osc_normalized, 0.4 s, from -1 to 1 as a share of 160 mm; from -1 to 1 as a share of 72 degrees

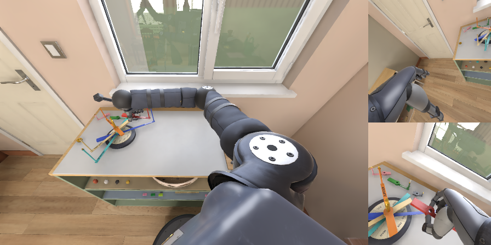R 635 -202 155, 16 13 -98, 68 -73 1, 11, tips 18 28 107, 18 64 108, 7 45 63, -10 43 56, -22 42 51. L 415 401 372, 0 0 -100, -100 0 0, 96, tips 15 12 123, 21 -106 124, 4 -106 125, -13 -107 122, -28 -104 102. Base. Head -45 46. Camera 107 -57 604, 49 -49 -72, -71 -71 0

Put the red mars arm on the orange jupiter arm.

[0.295, 0.350, 0.114, 0.000, 0.000, 0.000, 1.00, 0.000, 0.000, 0.000, 0.000, 0.000, 0.000, 0.000, 0.000, 0.000, 0.000, 0.000, 0.000, 0.000, 0.000, 0.000, 0.000, 0.000, 0.000, 0.000, 0.000, 0.000, -1.00, 0.000, 0.000, 0.000, 0.000, 0.000, 0.000, 0.000, 0.000, 0.000, 0.000, 0.000, 0.000, 0.000, 0.000, 0.000, 0.000, 0.000, 0.000, 0.000, 0.000]
